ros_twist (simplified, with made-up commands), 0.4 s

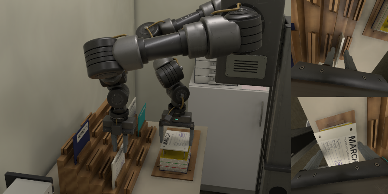R 270 8 113, 0 -1 -100, 100 0 -1, 104. L 453 159 141, 0 0 -100, -100 -2 0, 28. Base. Camera 101 1290 830, 21 -90 -38, -98 -22 0

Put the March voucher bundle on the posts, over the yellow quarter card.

right_twist: {linear: {x: 0.002, y: 0.000, z: -0.044}, angular: {x: 0.00, y: 0.00, z: 0.00}}
right_gripper: {position: 0.094}
left_twist: {linear: {x: 0.000, y: 0.000, z: -0.011}, angular: {x: 0.00, y: 0.00, z: 0.00}}
left_gripper: {position: 0.028}
cmd_vel: {linear: {x: 0.000, y: 0.000}, angular: {z: 0.000}}
